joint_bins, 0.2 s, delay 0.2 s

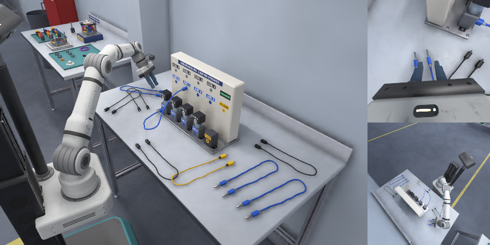R joints -48 43 62 -30 81 106, 580 407 73, 31 -40 -86, -78 -62 0, 30. Torso joints 372. Base. Camera 84 -912 811, 37 72 -58, 89 -46 0

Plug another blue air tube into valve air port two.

129 126 139 128 116 123 68 128 128 128 128
